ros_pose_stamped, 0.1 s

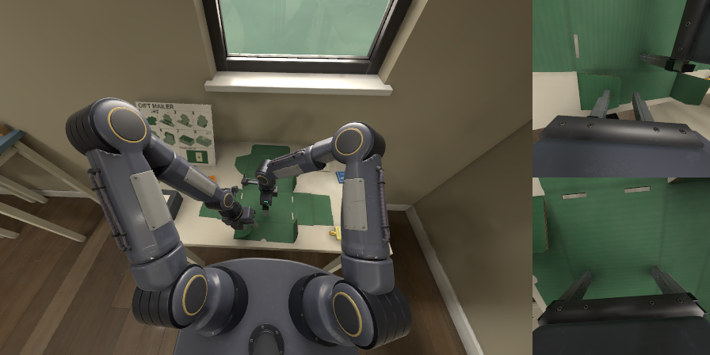R 438 27 15, 0 0 -100, 100 0 0, 110. L 310 85 45, -1 -37 -93, -1 -93 37, 40. Base. Head 3 54. Camera 44 5 750, 59 4 -81, 6 -100 0
right_pose: {position: {x: 0.4383, y: 0.0268, z: 0.0149}, orientation: {x: 0.708, y: 0.706, z: 0.000, w: 0.000}}
right_gripper: {position: 0.1097}
left_pose: {position: {x: 0.3104, y: 0.0852, z: 0.0447}, orientation: {x: 0.982, y: -0.007, z: -0.003, w: 0.189}}
left_gripper: {position: 0.0403}
base: {forward: 0.0000, left: 0.0000, turn_left: 0.000}
head: {pan: 0.061, tilt: 0.943}

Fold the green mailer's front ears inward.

right_pose: {position: {x: 0.4382, y: 0.0265, z: 0.0073}, orientation: {x: 0.709, y: 0.705, z: 0.000, w: -0.001}}
right_gripper: {position: 0.1100}
left_pose: {position: {x: 0.3104, y: 0.0817, z: 0.0304}, orientation: {x: 0.981, y: -0.008, z: -0.003, w: 0.192}}
base: {forward: 0.0000, left: 0.0001, turn_left: 0.000}
head: {pan: 0.060, tilt: 0.943}
